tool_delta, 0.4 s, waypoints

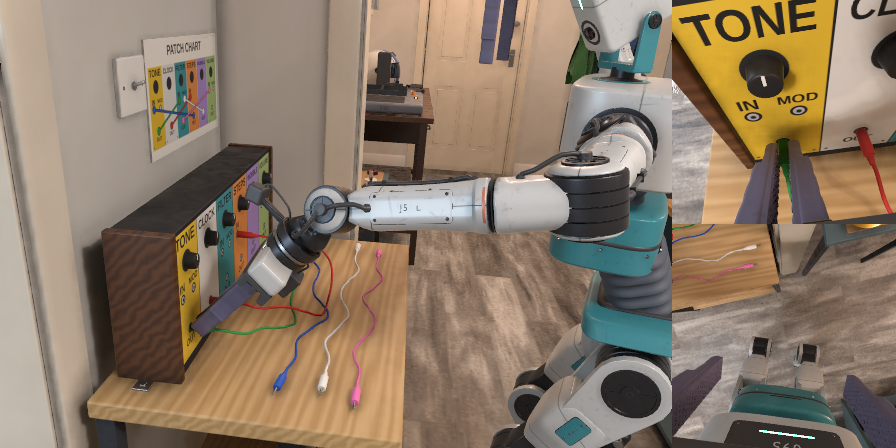R 321 71 1178, 0 100 0, 47 0 88, 128. L -172 427 716, -69 72 8, 13 1 99, 11. Camera 499, 1 35 94, 100 -4 0

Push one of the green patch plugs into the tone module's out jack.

R502499501500500500500 L502501501500504500489
